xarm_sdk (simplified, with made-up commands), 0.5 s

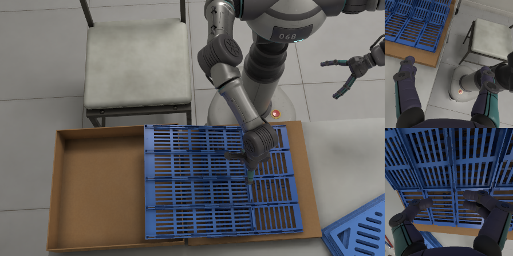R 479 -159 114, 15 -9 -98, -99 1 -15, 36, tips 0 -25 84, 8 22 85, -8 22 85. L 260 87 196, 11 -76 -64, -98 -18 4, 83, tips 0 50 96, 8 -49 97, -8 -49 97. Camera 737 -312 1087, -37 2 -93, 6 100 0
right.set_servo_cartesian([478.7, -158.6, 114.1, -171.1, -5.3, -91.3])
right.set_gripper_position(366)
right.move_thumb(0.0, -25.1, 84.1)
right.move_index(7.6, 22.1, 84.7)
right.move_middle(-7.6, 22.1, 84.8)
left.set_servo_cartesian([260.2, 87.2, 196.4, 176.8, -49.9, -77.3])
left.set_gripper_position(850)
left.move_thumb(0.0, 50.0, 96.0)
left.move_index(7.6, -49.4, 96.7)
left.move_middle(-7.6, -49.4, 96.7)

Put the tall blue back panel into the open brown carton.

right.set_servo_cartesian([479.0, -161.6, 88.7, -171.1, -5.2, -91.3])
right.set_gripper_position(228)
right.move_thumb(0.0, -19.2, 84.6)
right.move_index(7.6, 14.5, 84.9)
right.move_middle(-7.6, 14.5, 84.9)
left.set_servo_cartesian([260.2, 87.1, 196.3, 176.8, -49.8, -77.3])
